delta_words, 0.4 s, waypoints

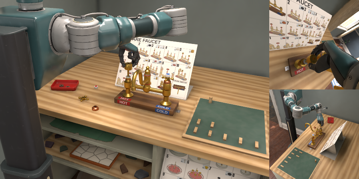R -22 448 1174, 0 100 -1, 93 0 38, 30, tips 16 23 124, 24 68 125, 6 68 125, -10 42 56, -22 42 51. Base. Camera 1512, 1 45 89, 100 -2 0

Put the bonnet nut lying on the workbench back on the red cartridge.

R down 10 near 1 close 15t502518496i499491497m500493497r500500500l500500500 B500500500
